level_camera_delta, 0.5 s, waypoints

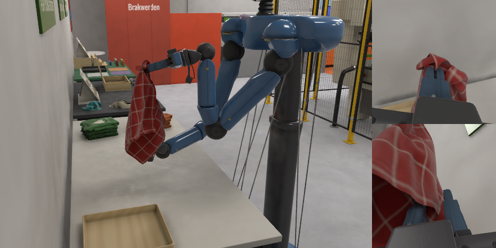R -187 478 1420, -33 -74 -58, -87 0 49, 29. L -137 217 1375, -96 26 -8, -1 25 97, 2. Base. Camera 800, 0 31 95, 100 0 0

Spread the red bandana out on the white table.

R500501500500500500488 L500500500500500498499 B500500500
